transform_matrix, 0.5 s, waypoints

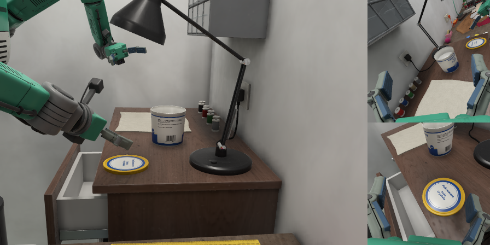R 436 -267 953, 43 80 -43, 73 -58 -36, 116. L 498 198 1098, 46 -89 -7, -86 -41 -31, 116. Camera 472 -1050 1186, 18 95 -26, 98 -18 4
right matrix: 0.542 0.725 0.425 0.436 0.158 -0.585 0.796 -0.267 0.826 -0.363 -0.432 0.953; gripper: 0.116
left matrix: -0.244 -0.856 0.455 0.498 -0.203 -0.414 -0.887 0.198 0.948 -0.308 -0.073 1.098; gripper: 0.116

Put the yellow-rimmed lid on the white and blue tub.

right matrix: 0.755 0.486 0.440 0.464 0.324 -0.860 0.394 -0.255 0.570 -0.155 -0.807 0.908
left matrix: -0.245 -0.856 0.455 0.498 -0.201 -0.414 -0.888 0.199 0.948 -0.309 -0.071 1.098
